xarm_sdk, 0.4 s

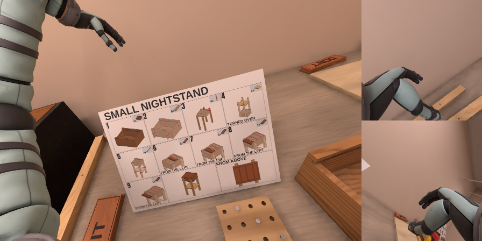R 611 -123 1008, 68 19 -71, 69 17 71, 44, tips 12 11 104, 17 67 105, 3 68 105. L 589 505 1092, 25 -34 -91, -81 -59 -1, 75, tips 13 4 104, 18 -84 106, 4 -84 105. Base. Head 35 20. Camera 287 54 1149, 56 54 -63, 52 -82 -23
right.set_servo_cartesian([610.8, -122.7, 1008.1, 135.0, -0.4, 104.7])
right.set_gripper_position(464)
right.move_thumb(12.1, 11.0, 104.0)
right.move_index(17.3, 67.4, 104.8)
right.move_middle(3.5, 67.8, 105.4)
left.set_servo_cartesian([588.6, 505.2, 1092.3, -179.7, -24.8, -54.3])
left.set_gripper_position(793)
left.move_thumb(13.2, 3.9, 104.0)
left.move_index(17.7, -83.7, 105.5)
left.move_middle(3.5, -84.2, 104.9)
base.move(0.0, 0.0, 0.0)
head.move(34.9, 20.1)

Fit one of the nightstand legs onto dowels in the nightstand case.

right.set_servo_cartesian([610.5, -122.1, 1008.6, 135.0, -0.4, 104.7])
right.set_gripper_position(466)
right.move_thumb(12.2, 11.1, 104.0)
right.move_index(17.2, 68.3, 105.0)
right.move_middle(2.9, 68.1, 105.4)
left.set_servo_cartesian([588.1, 505.1, 1004.9, -179.8, -25.0, -54.3])
left.set_gripper_position(636)
left.move_thumb(13.2, -7.5, 105.3)
left.move_index(17.7, -77.7, 106.2)
left.move_middle(3.6, -77.9, 105.1)
base.move(0.0, 0.1, 0.0)
